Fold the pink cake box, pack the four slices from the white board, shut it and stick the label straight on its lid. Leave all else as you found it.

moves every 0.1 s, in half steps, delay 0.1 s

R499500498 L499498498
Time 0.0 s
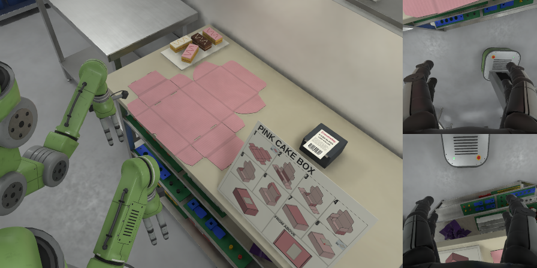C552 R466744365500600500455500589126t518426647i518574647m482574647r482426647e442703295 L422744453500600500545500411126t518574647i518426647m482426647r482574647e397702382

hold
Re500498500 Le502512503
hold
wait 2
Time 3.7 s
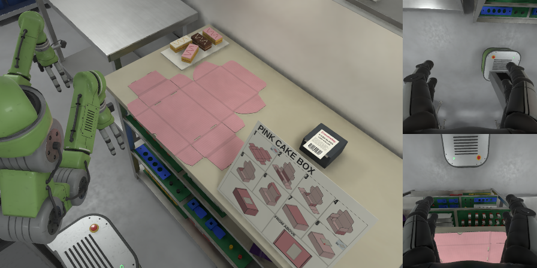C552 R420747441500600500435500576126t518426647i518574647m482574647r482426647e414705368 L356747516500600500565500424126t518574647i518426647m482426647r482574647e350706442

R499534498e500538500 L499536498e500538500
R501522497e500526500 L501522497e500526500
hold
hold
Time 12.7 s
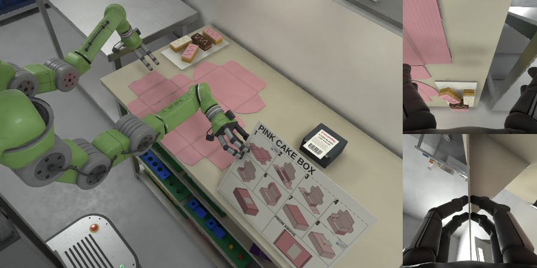C552 R539728413556518419566550556000t518493645i518506646m482506646r482493646e455699406 L439751558526594522435500576126t518600627i518398629m482398629r482602629e380710481

R544498440
R553498434
R553498434
R551498435
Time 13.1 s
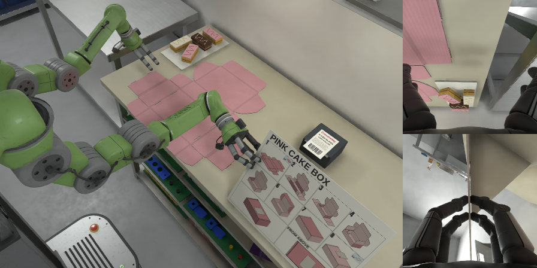C552 R549728402556518419566550556000t518493645i518506646m482506646r482493646e459700400 L439751557526594522435500576126t518601627i518398629m482398629r482602629e380710481

R551498435
R551498435
R553498434
R553498434
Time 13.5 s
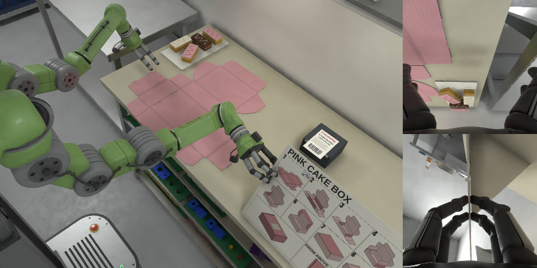C552 R560728389556518419566550556000t518493645i518506646m482506646r482493646e465700395 L439751557526594522435500576126t518600627i518398629m482398629r482602629e380710481

R551498435
R549498436
R548498438
R541498446
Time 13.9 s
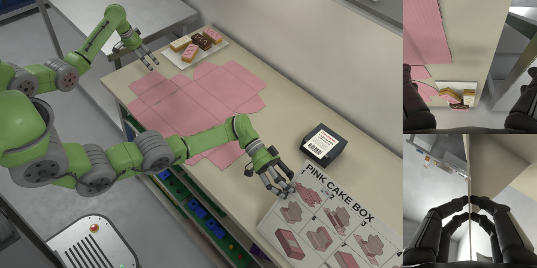C552 R571728376556518419566550556000t518493645i518506646m482506646r482493646e471697390 L439751557526594522435500576126t518600627i518398629m482398629r482602629e380710481

R531498460
R516498477
hold
hold
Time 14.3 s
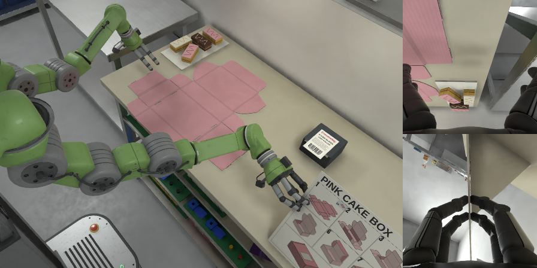C552 R577728369556518419566550556000t518493645i518506646m482506646r482493646e474696388 L439751557526594522435500576126t518600627i518398629m482398629r482602629e380710481

hold
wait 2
R496496501
hold
hold
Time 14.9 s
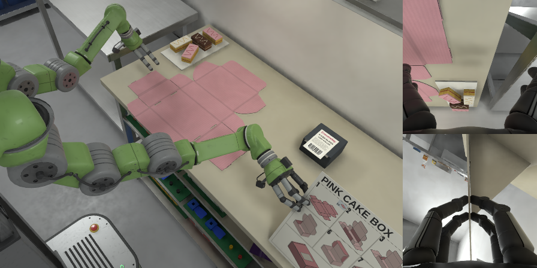C552 R577728369556518419566550557000t518493645i518506646m482506646r482493646e474696388 L439751557526594522435500576126t518600627i518398629m482398629r482602629e380710481

R494496499
hold
Rt500512494i500480489m500480489r500521489
Rt500499501i500492497m500492497r500510496
Rt500467506i500529506m500529506r500472506
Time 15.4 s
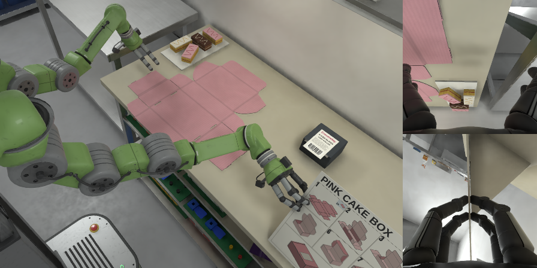C552 R577728369556518419566550557000t518492646i518506646m482506646r482493646e474696388 L439751557526594522435500576126t518601627i518398629m482398629r482602629e380710481

Rt500432498i500567500m500567500r500435500
Rt500417483i500586488m500586488r500412485
Rt500438477r500433481
Rt500470484i500536484m500536484r500462482
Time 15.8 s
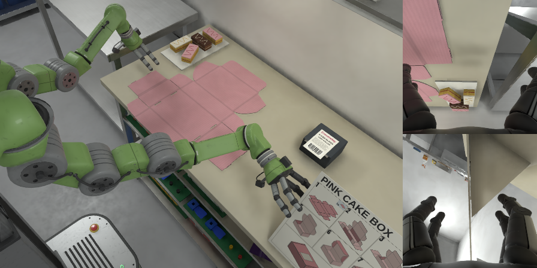C552 R577728370556518419566550557126t518411636i518583642m482583642r482416641e474696388 L439751557526594522435500576126t518601627i518398629m482398629r482602629e380710481

Rt500488491i500520486m500520486r500482487
Rt500491493
Ri500507494m500507494
Rt500498497
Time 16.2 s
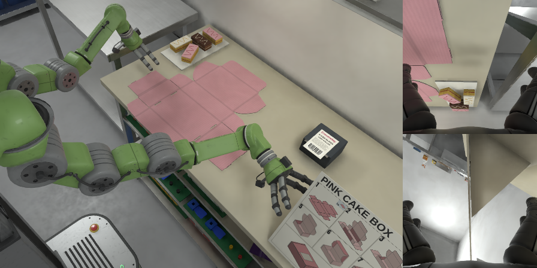C552 R577728370556518419566550556126t518400628i518601629m482601629r482399629e474696388 L439751557526594522435500576126t518601627i518398629m482398629r482602629e380710481

R485494517t500512509i500494504m500494504r500506504
R456486557501500502500t500512509i500488507m500488507r500512507
R430488589502498511500t500511509i500487509m500487509r500513509
R417498600508494526500t500510507i500488508m500488508r500512508
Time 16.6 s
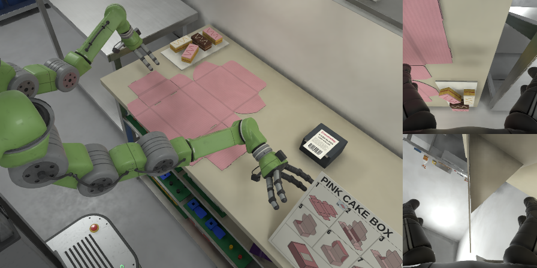C552 R570727380556520420564551558126t518410636i518592635m482592635r482408635e469698392 L439751557526594522435500576126t518600627i518398629m482398629r482602629e380710481

R413508598512490540500t500510507i500489507m500489507r500511507e455490530 Le502500503
R412516596515488548500t500511507i500487508m500487508r500513508
R413522593515488552500t500510506i500488507m500488507r500512507
R416526594516484554500t500502500i500493503m500493503r500507503
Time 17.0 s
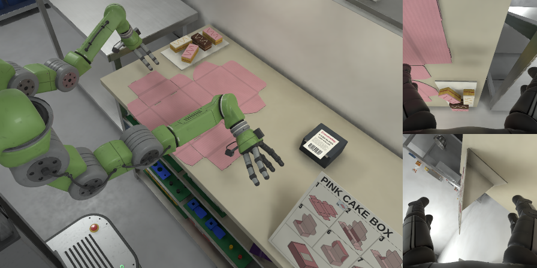C552 R552730400553544427541562567126t518422645i518579644m482579644r482422644e459696396 L439751557526594522435500576126t518600627i518398629m482398629r482602629e380711481

R416524594518482553500t500496498i500499500m500499500r500501500
R416526594520480552500t500499500i500498501m500498501r500502501
R415526592521478551500
R415524592523474550500t500506503i500499502
